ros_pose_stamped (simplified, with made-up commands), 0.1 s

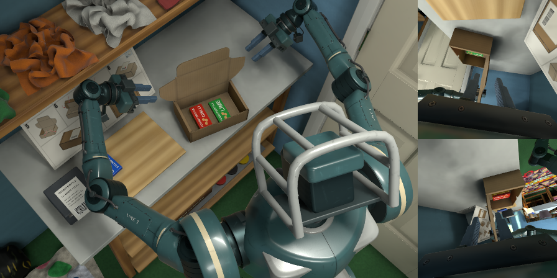R 628 -194 167, -3 79 -62, -100 -4 0, 34. L 608 161 159, 5 -84 -54, 100 5 0, 34. Base. Camera -180 341 1360, 42 -21 -88, -39 -92 3
right_pose: {position: {x: 0.6279, y: -0.1945, z: 0.1672}, orientation: {x: -0.650, y: 0.621, z: 0.315, w: 0.303}}
right_gripper: {position: 0.0338}
left_pose: {position: {x: 0.6084, y: 0.1607, z: 0.1590}, orientation: {x: 0.605, y: 0.637, z: -0.327, w: 0.348}}
left_gripper: {position: 0.0337}
base: {forward: 0.0000, left: 0.0000, turn_left: 0.000}

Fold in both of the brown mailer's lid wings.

right_pose: {position: {x: 0.6277, y: -0.1943, z: 0.1669}, orientation: {x: -0.650, y: 0.622, z: 0.315, w: 0.303}}
left_pose: {position: {x: 0.6082, y: 0.1610, z: 0.1593}, orientation: {x: 0.605, y: 0.637, z: -0.327, w: 0.348}}
base: {forward: -0.0002, left: 0.0000, turn_left: 0.000}
